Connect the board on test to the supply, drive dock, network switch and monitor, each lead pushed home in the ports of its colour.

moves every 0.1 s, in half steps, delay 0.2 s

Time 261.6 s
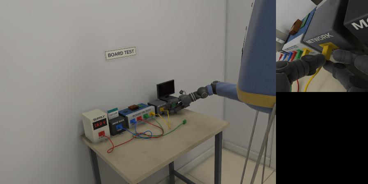C517 R534632577407536504533578554002t500495670i515527660m485512680e658596474

hold
R492500506
R499500497
R499498496
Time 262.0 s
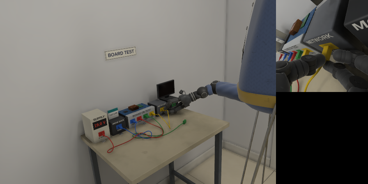C517 R534632577407536505533578554002t500495670i515527660m485512680e658596474

hold
hold
Rt500499500m500512500
Rt500500499m500515499
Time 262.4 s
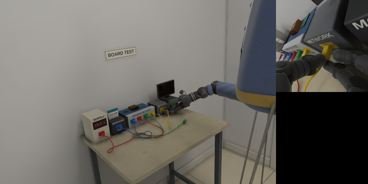C517 R534632576407536505533578554002t500495670i515527660m485512680e658596473

Rt500499500m500513497
Rt500500501m500518499
Rt500500501m500513501
Rm500507503
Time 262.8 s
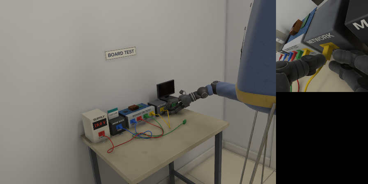C517 R534632576407536505533578554010t500495670i515527660m485528678e658596473

hold
Rm500500503
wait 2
R509500499m500499499
R517498499
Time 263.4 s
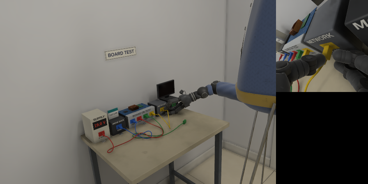C517 R534632576407536505533578554013t500495670i515527660m485535682e658596473

R523496499
R526490498m500501499
R526482498502500501500
R525472495m500502498
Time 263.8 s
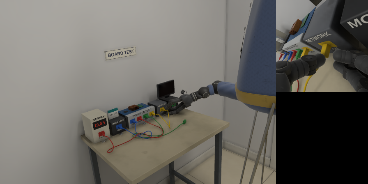C517 R538632577407536505533578554013t500495671i515527660m485534681e661596472

R524462489508496496500
R522454482515490492500
R520450477530480484500m500501499
R517456472545470476500
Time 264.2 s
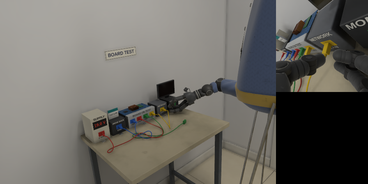C517 R543626576407538505533575557014t500495671i515527660m485536679e667594472

R517468467558458470500e558458556
R515480465565450466500
R516492463570444465500
R516502461569440467500
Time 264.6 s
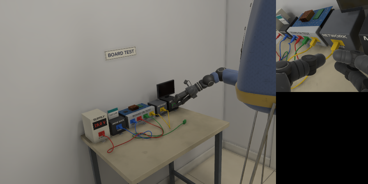C517 R547619570415553500527544586014t500495671i515527660m485536678e679587481

R519508460565436468500
R519510460563434467500
R520510462560434471500e529448560
R520510464555434471500e522452551
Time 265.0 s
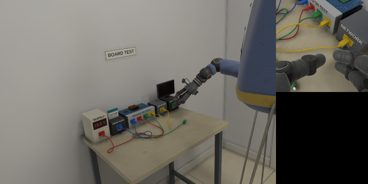C517 R551621562431573497490494599014t500495671i515527660m485536678e690575494

R519508466550436474500e518454550
R518504468546438475500e517454547
R520504469541440477500e514460542
R519500472536442480500e515460540
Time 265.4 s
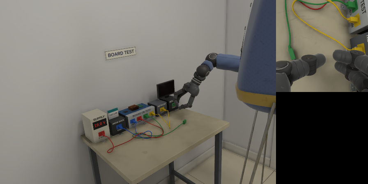C517 R555624555448585501443464574014t500495671i515527660m485536678e694566504

R517504474533448481500e521440553
R516508476528452484500e522438551
R515516480523458486500e513460531
R512522481518466489500
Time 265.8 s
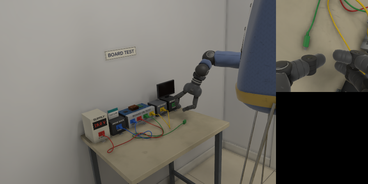C517 R559625550459591506415460534014t500495671i515527660m485536678e698555513

R507526483513476492500
R506528489510482495500
R502518492
hold
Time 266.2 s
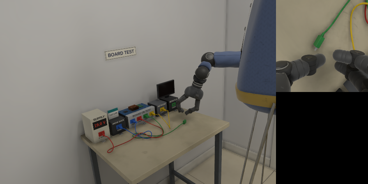C517 R562631547465593509407464509014t500495671i515527660m485536678e698553514

hold
hold
R501498498t500505499
hold
hold
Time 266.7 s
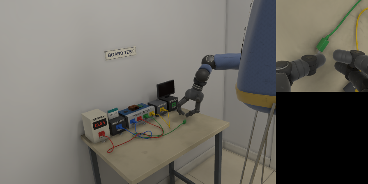C517 R562633547465593509407464507013t500496670i515527660m485536678e699554514

Rt500502500
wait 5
R498504487501500498500
R496512474
R496516467501498498500
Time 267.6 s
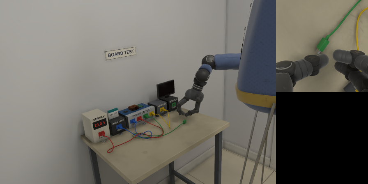C517 R562633546465593509407464507008t500501670i515527660m485536678e698554514

R497514470
R500514481
R500516492
R501516496
